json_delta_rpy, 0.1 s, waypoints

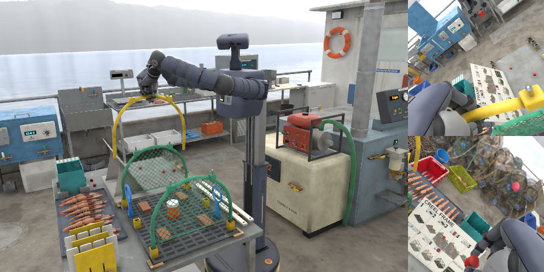R 498 -319 575, 0 0 -100, 100 9 0, 5, tips 15 33 124, 15 61 125, 7 45 64, -10 42 57, -22 41 52. L 598 59 577, 1 0 -100, -15 99 0, 0, tips 18 -50 121, 22 -60 127, 4 -55 125, -10 -40 66, -21 -39 59. Base. Camera 1111 1445 829, -48 -83 -29, -86 51 -3

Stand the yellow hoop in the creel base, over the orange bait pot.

{"right": {"position": {"x": 1.6, "y": -0.1, "z": -0.8}, "rotation": {"roll": 0.0, "pitch": 0.1, "yaw": -0.4}, "grip": 0.00, "thumb": {"thumb_x": 0.2, "thumb_y": 6.6, "thumb_z": -1.8}, "index": {"index_x": 0.9, "index_y": -7.3, "index_z": -2.0}, "middle": {"middle_x": 0.0, "middle_y": 0.0, "middle_z": -0.1}, "ring": {"ring_x": -0.3, "ring_y": -0.6, "ring_z": 0.6}, "little": {"little_x": 0.8, "little_y": -0.9, "little_z": 0.6}}, "left": {"position": {"x": -10.5, "y": 99.8, "z": -59.6}, "rotation": {"roll": 0.0, "pitch": 0.0, "yaw": -8.8}, "thumb": {"thumb_x": 0.7, "thumb_y": -3.6, "thumb_z": -1.2}, "index": {"index_x": -0.7, "index_y": 3.5, "index_z": -0.9}, "middle": {"middle_x": -0.6, "middle_y": 0.7, "middle_z": -0.4}, "ring": {"ring_x": -0.1, "ring_y": -0.6, "ring_z": -0.5}, "little": {"little_x": 0.1, "little_y": -0.5, "little_z": -0.2}}, "base": {"forward": 0.2, "left": 0.0, "turn_left": 0.0}}
